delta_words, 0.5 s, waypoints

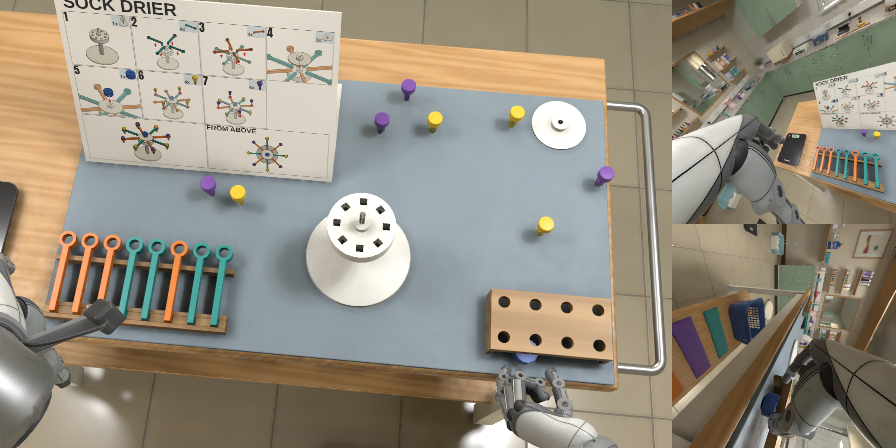R 294 1121 176, 7 52 85, -100 0 9, 31, tips 13 18 134, 16 83 136, 7 47 81, -11 43 71. L -281 683 159, 0 100 0, 64 0 -77, 104, tips 9 10 133, 25 -112 135, 6 -113 135, -11 -113 131. Base. Camera 1165, 0 94 35, 100 -1 0

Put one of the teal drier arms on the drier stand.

R right 2 down 19 away 22 tipaway 1 tipleft 2 close 1t500501500i500500500m500500500r500500500 L right 0 tipaway 0 B500500500
